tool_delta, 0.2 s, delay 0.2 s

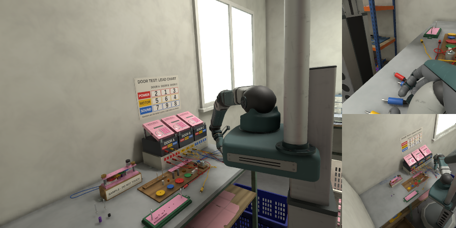R 327 502 1102, 52 74 -42, -62 -1 -78, 12, tips 18 27 106, 18 65 107, 6 43 74. Camera 527, -2 18 98, 99 10 0

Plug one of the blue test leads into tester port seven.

R495515512501500499493t500504499i500498499m501500500
